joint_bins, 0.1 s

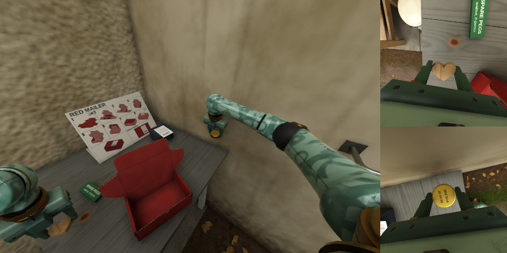R joints 79 46 -65 73 96 -115 122, 606 -408 139, 15 -24 -96, -88 -47 -2, 54. L joints 70 50 -65 114 111 -121 120, 460 240 113, 8 3 -100, 35 -94 0, 54. Torso joints 302. Base. Head -26 34. Camera 160 -38 557, 75 -36 -56, -43 -90 0

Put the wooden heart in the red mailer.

128 128 128 128 128 128 128 103 135 126 121 141 134 126 144 101 128 128 128 128 128 128
